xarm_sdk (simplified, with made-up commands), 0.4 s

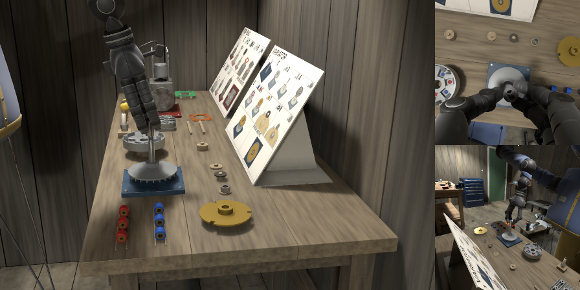R 580 -63 152, 26 7 -96, 30 -95 1, 12, tips 0 -17 176, 15 19 178, -15 17 177. Base. Camera 827 -1050 456, -9 94 -34, 100 9 0
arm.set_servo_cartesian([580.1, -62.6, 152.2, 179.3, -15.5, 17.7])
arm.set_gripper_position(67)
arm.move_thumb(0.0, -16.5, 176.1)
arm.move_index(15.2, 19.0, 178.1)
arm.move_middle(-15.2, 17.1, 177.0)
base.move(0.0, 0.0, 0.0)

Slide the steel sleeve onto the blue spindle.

arm.set_servo_cartesian([580.0, -61.5, 106.3, 179.3, -15.2, 17.7])
arm.set_gripper_position(3)
arm.move_thumb(0.0, -9.1, 173.4)
arm.move_index(15.2, 10.9, 175.6)
arm.move_middle(-15.2, 13.2, 175.8)
